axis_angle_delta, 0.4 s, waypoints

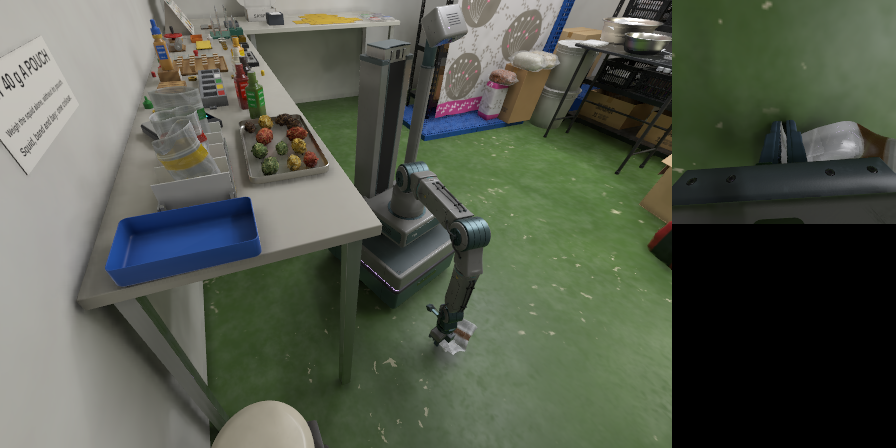R 464 -170 19, 0 0 -100, 4 100 0, 6. Base. Camera 694 -902 1236, -59 47 -66, 62 78 0

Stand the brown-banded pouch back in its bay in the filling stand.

position: 0.0 0.0 -0.2; rotation: -0.26 -0.77 0.59 0.1; gripper: 2.1
base: 0.0 0.0 0.0
